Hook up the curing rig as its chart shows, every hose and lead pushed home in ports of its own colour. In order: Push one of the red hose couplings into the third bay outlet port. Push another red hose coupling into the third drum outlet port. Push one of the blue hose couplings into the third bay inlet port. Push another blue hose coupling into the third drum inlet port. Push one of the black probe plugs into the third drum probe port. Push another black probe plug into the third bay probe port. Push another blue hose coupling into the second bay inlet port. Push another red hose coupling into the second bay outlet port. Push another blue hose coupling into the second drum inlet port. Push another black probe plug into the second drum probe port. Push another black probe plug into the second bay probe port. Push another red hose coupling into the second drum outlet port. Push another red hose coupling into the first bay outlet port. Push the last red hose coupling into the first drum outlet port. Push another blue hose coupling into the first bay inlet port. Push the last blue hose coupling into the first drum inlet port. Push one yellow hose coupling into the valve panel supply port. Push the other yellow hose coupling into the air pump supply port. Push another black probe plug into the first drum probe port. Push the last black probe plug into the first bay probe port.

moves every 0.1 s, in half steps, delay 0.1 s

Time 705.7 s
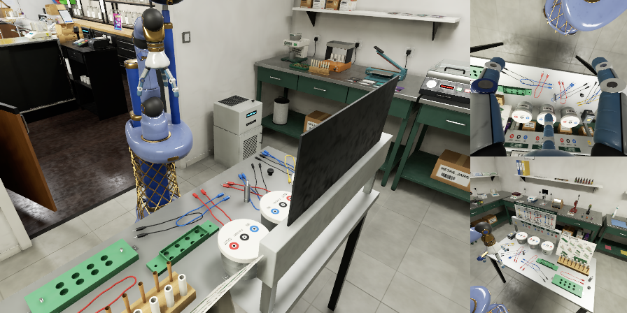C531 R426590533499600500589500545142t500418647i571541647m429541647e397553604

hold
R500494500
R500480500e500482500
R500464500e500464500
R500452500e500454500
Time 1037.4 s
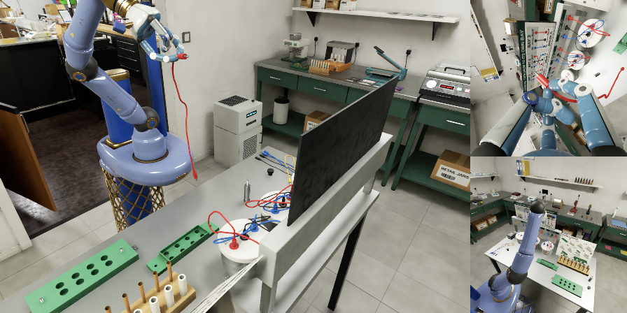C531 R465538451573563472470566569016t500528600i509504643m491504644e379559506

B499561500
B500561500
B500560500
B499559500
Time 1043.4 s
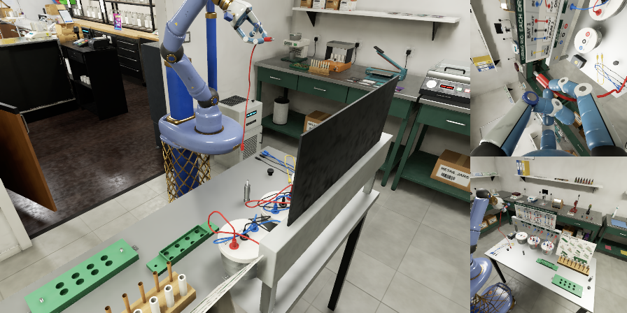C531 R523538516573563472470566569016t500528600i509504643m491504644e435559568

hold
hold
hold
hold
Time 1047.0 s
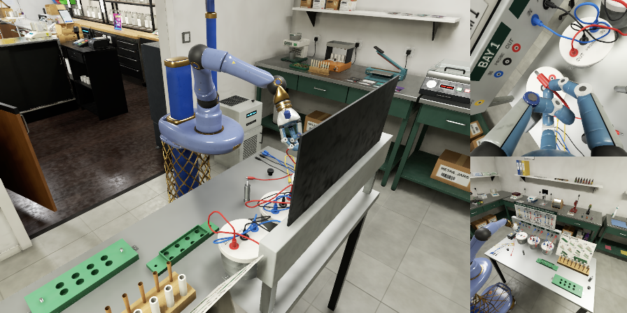C531 R560631488529575441429558540015t500528600i509504643m491504644e467563552

R566556437489500513500
R564542440491500509500
R557526448494502505500
R539510462
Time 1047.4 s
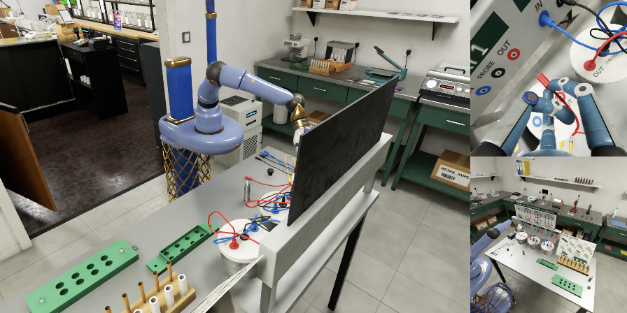C531 R574644474522574436424554536016t500528600i509504643m491504644e488580541

R524502476
R513498486
R505498493497500499500
R503498496
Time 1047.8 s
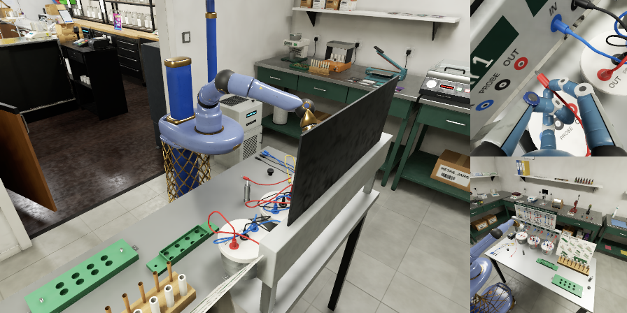C531 R579645470521573435424554536015t500528600i509504643m491504644e492583540

R502498499
hold
hold
hold
R507494496496496497500
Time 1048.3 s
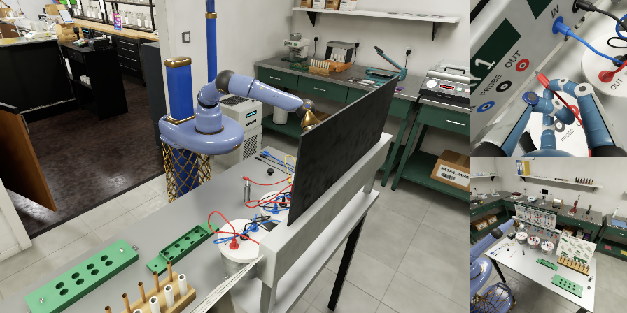C531 R579645469521573435424554535016t500528600i509504643m491504644e492583540

R514490493495494496500
R518488491495494494500
R519488493495494494500
R514494493
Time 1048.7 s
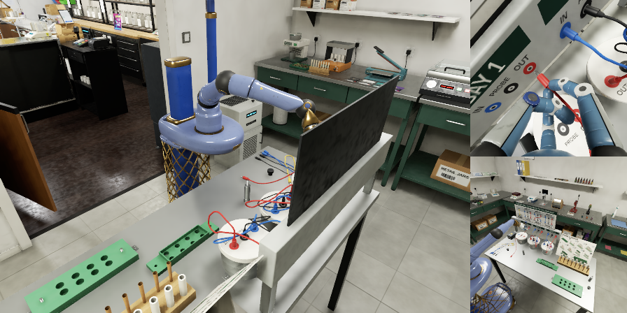C531 R583642468527569433424558530015t500528600i509504643m491504644e492584540

R508500494
R506504495
R507504496
R506502495
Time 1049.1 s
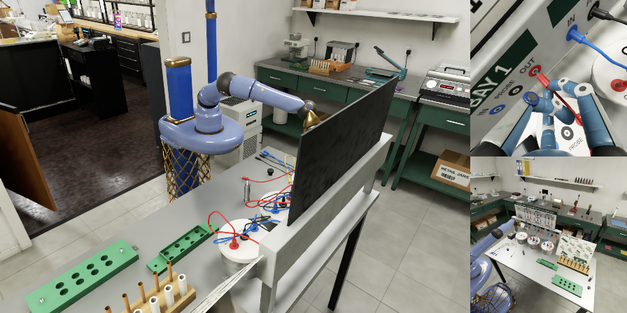C531 R584643467527569433424558530016t500528600i509504643m491504644e493585540

R506502495
R506500495
R504498495
R503498496
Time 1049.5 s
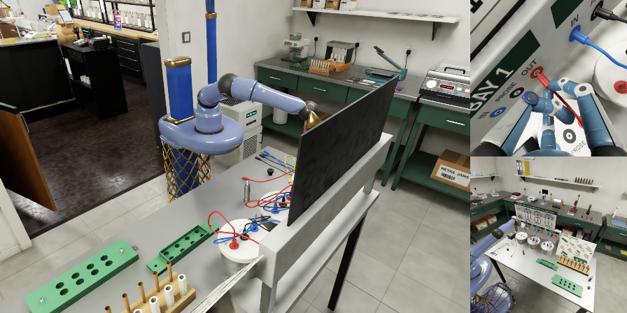C531 R585643466527569433424558530016t500528600i509504643m491504644e495586539

hold
hold
R501500497499498498500
R503500496494496492500
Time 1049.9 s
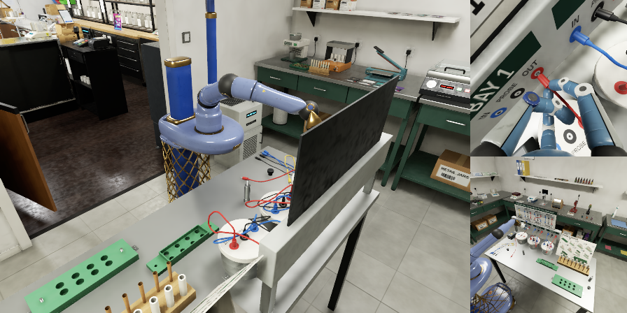C531 R586643465528569433425559529016t500528600i509504643m492504644e495586539

R503498496487494484500
R503500496485492481500e467494492
R503500494485492481500e463506485
R505498493485492479500
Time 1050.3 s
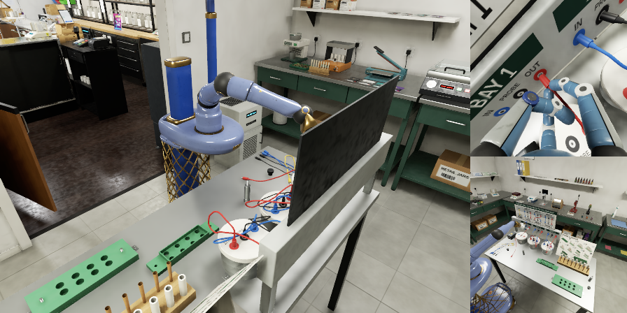C531 R586643465538559429431569520017t500528600i509505644m491506644e489586538

R510498493485490479500t500500502
R512498489m515493491
R516498487t500499499i486494491
R518494486
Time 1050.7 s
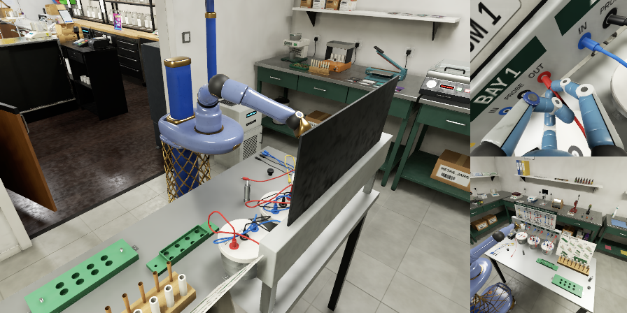C531 R587642464546551427436576513019t500528601i509508644m491509644e486587536

R515492485i486493491
R511490487i485493492m515492491
hold
R503498494
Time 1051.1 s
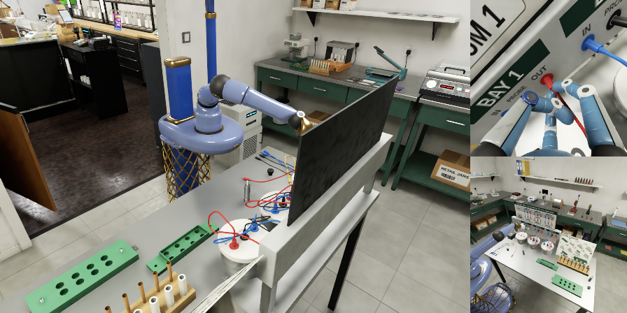C531 R588641464546551428436576513022t500527600i508512644m491512645e487587537

R496504500
R490504503
R489502506
R494500505499500498500t500501502i486496492m516495491
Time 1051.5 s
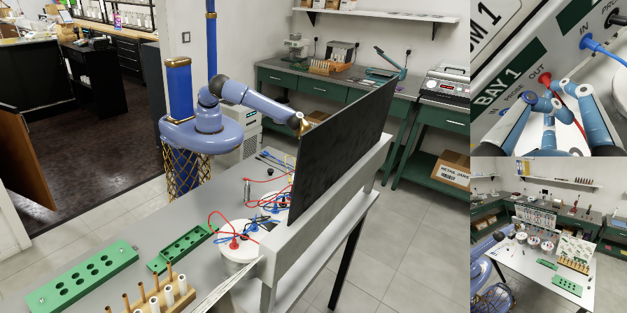C531 R587643464547550427437576512017t500527600i508506644m490506644e485586536

Rt500500499
Ri485498492
Rt500500499
Ri503503498m498502498
Ri507504499m493504499
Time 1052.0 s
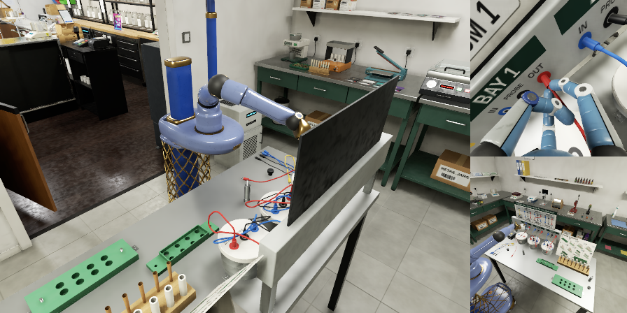C531 R587643464547550427437577512017t500528599i509505644m490506644e484586536

Rt500500501i507504499m493504499
Rt500500502i509505501m491505501
Ri504502502m497501502
Rt500501502i500500503m501499503
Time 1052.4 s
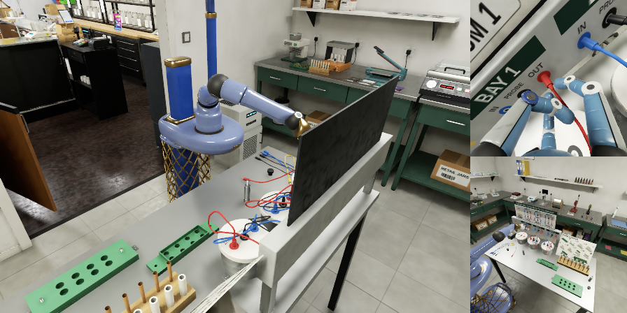C531 R587642465547550427437577512030t500528601i518511643m482511644e484586536

Ri497498502
Ri497498502
hold
hold
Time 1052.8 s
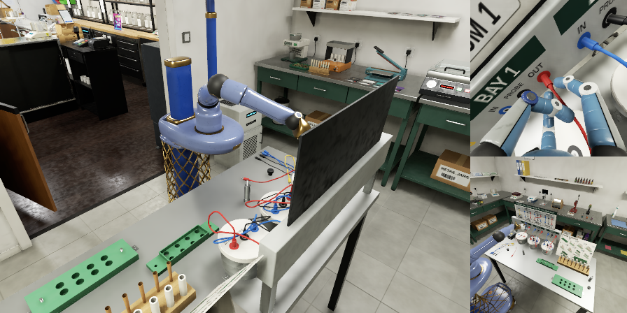C531 R586642465547550427437577512027t500529602i515509646m484509646e484586536

R486492516
R470484533502502499500
R452480552516512492500
R444482561535524484500
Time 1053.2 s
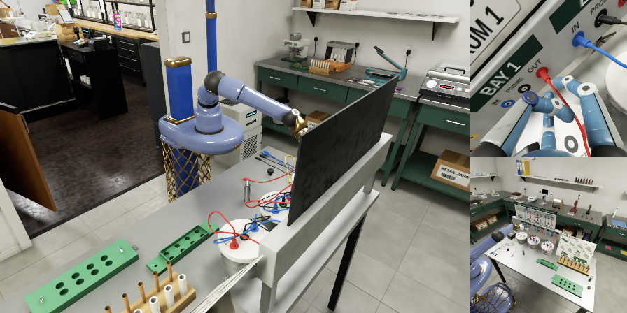C531 R581640471546552428439578517027t500529602i515509647m485509646e479581538

R440486562548536480500
R442490557553542480500
R448494552555548481500
R451498545555552481500
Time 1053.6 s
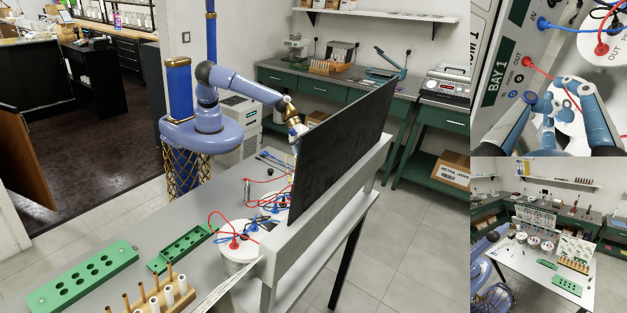C531 R569639483536569437462573558026t500529602i515509647m485509646e471574542

R452502543553558481500
R456502541551560485500
R459502539548562489500
R458506537546566492500
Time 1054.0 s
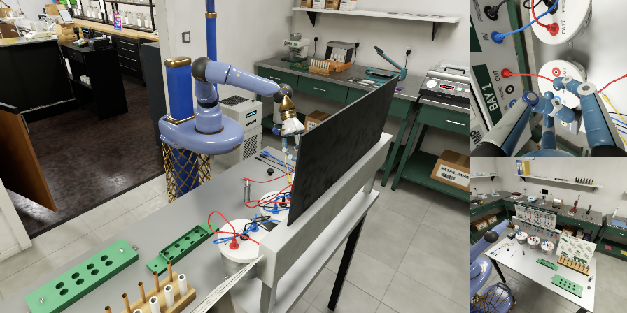C531 R559640492522585452501549587026t500529602i515509647m485509646e468572544

R459508535542568494500
R461508534541570497500
R461510534538572500500
R461512534536574504500
